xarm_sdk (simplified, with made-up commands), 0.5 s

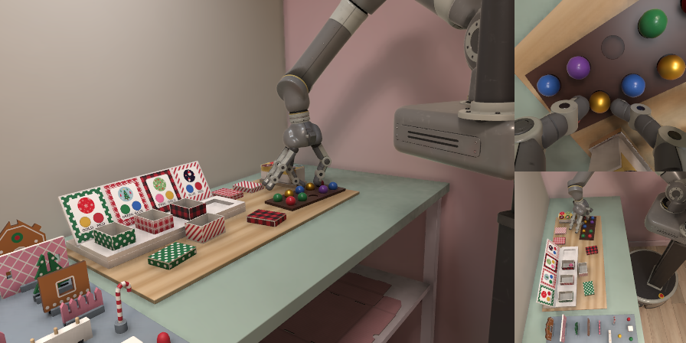R 591 137 46, -8 -10 -99, 15 98 -11, 24, tips 0 -25 176, 30 125 157, 0 22 178, -30 125 157. Base. Camera -497 637 371, 93 -29 -24, -31 -95 -5
arm.set_servo_cartesian([590.6, 137.0, 46.1, -173.9, -3.8, 171.0])
arm.set_gripper_position(136)
arm.move_thumb(0.0, -25.2, 176.1)
arm.move_index(30.3, 124.7, 156.9)
arm.move_middle(0.0, 22.5, 177.8)
arm.move_ring(-30.3, 124.6, 157.1)
base.move(0.0, 0.0, 0.0)

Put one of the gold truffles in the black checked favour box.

arm.set_servo_cartesian([590.7, 137.3, 45.6, -173.9, -3.7, 171.0])
arm.set_gripper_position(16)
arm.move_thumb(0.0, -19.7, 176.1)
arm.move_index(30.3, 124.6, 157.1)
arm.move_middle(0.0, 16.6, 177.8)
arm.move_ring(-30.3, 124.0, 157.4)
